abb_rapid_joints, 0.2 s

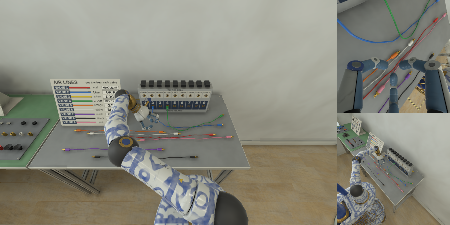R joints -67 78 -71 61 38 87 167, 528 242 932, -1 -55 -83, -89 -36 26, 27, tips 0 -21 133, 19 11 133, -19 10 133. Torso joints 572. Base. Head 0 48. Camera 19 151 1594, 67 0 -74, 0 -100 0
MoveAbsJ [-67.2,78.5,-71.4,61.3,37.9,87.4,167.1], vmax, fine, tool0;
g_MoveTo 26.8;
Set_thumb [0.0,-21.3,132.8];
Set_index [18.6,11.0,132.8];
Set_middle [-18.6,10.4,132.9];
Set_torso [571.6];
Set_base [0.0,0.0,0.0];
Set_head [0.0,47.9];

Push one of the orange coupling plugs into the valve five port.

MoveAbsJ [-64.1,80.3,-70.0,57.7,39.7,90.7,172.5], vmax, fine, tool0;
g_MoveTo 27.2;
Set_thumb [0.0,-21.3,132.1];
Set_index [18.5,11.0,132.9];
Set_middle [-18.5,10.3,132.9];
Set_head [-0.1,47.9];
